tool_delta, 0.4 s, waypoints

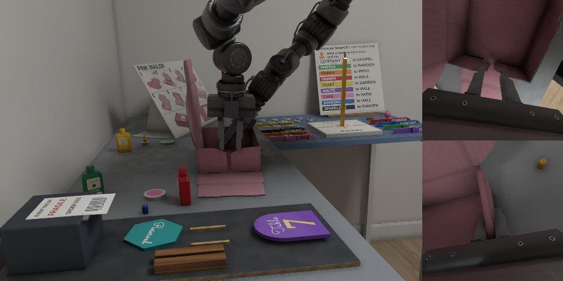R 24 278 1085, -62 79 2, 4 0 100, 10. L 35 228 854, -5 100 5, 100 5 -1, 30. Base. Camera 305, -1 25 97, 100 5 0

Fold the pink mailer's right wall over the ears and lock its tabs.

R493503506500504500499 L476495476504504480473
